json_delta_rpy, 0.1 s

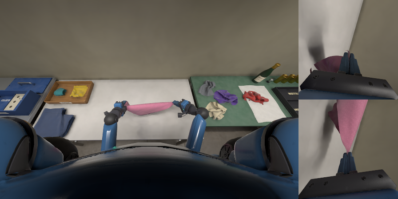R 463 -200 261, 64 50 -58, 38 45 81, 2. L 462 193 261, 81 -12 -58, 59 6 81, 6. Base. Head 0 60. Camera 97 0 946, 50 0 -87, 0 -100 0

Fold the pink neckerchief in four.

{"right": {"position": {"x": 0.6, "y": 0.0, "z": -4.6}, "rotation": {"roll": -0.2, "pitch": 0.1, "yaw": -0.2}, "grip": 0.00}, "left": {"position": {"x": 0.7, "y": -0.1, "z": -4.5}, "rotation": {"roll": 0.3, "pitch": 0.3, "yaw": 0.0}, "grip": 0.08}}
